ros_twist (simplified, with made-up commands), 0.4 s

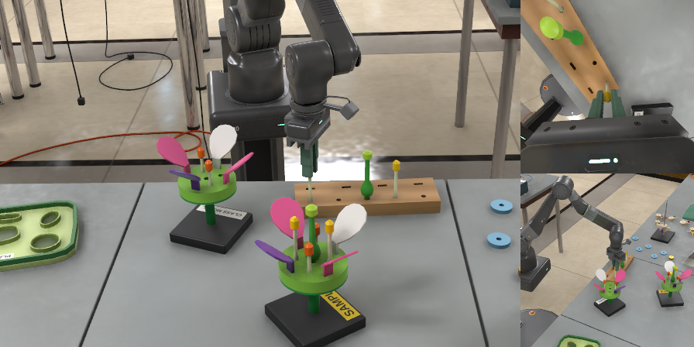R 617 64 105, 0 0 -100, 86 -51 0, 13. Camera 1963 -106 878, -87 5 -50, 9 99 -6

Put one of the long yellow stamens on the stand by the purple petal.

twist: {linear: {x: 0.000, y: 0.001, z: 0.003}, angular: {x: 0.00, y: 0.01, z: 0.00}}
gripper: {position: 0.010}
